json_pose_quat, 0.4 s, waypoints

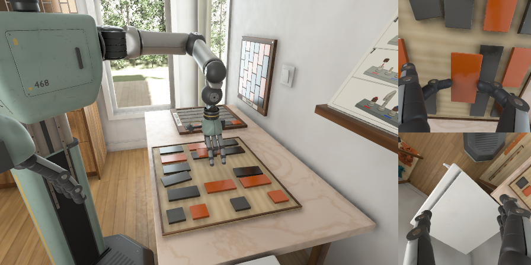R 469 -291 289, 0 0 -100, 0 100 0, 126, tips 0 -75 145, 23 74 147, 0 74 147, -23 74 147. L 432 342 59, 0 0 -100, -69 72 0, 42, tips 0 31 129, 23 -94 137, 0 -29 131, -23 -92 137. Base. Camera 782 -355 520, -45 78 -44, 87 50 0
{"right": {"position": [0.469, -0.291, 0.289], "rotation": [0.001, 0.000, -1.000, 0.000], "gripper": 0.126, "thumb": [0.000, -0.075, 0.145], "index": [0.023, 0.074, 0.147], "middle": [0.000, 0.074, 0.147], "ring": [-0.023, 0.074, 0.147]}, "left": {"position": [0.432, 0.342, 0.059], "rotation": [0.002, -0.374, 0.927, 0.001], "gripper": 0.042, "thumb": [0.000, 0.031, 0.129], "index": [0.023, -0.094, 0.137], "middle": [0.000, -0.029, 0.131], "ring": [-0.023, -0.092, 0.137]}, "base": [0.000, 0.000, 0.000]}

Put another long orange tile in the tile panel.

{"right": {"position": [0.469, -0.290, 0.290], "rotation": [0.000, 0.000, -1.000, 0.000]}, "left": {"position": [0.409, 0.433, 0.065], "rotation": [0.001, -0.374, 0.927, 0.001], "gripper": 0.028, "thumb": [0.000, 0.023, 0.126], "index": [0.023, -0.089, 0.139], "middle": [0.000, -0.015, 0.126], "ring": [-0.023, -0.086, 0.141]}}
